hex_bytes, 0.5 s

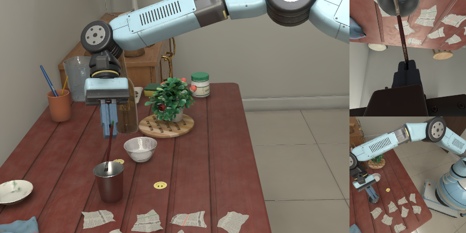R -168 441 932, 9 74 -67, 96 13 26, 5. Camera 634, -2 40 91, 100 5 0

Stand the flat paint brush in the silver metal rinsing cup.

9AC8509DC7FC80C822FFF
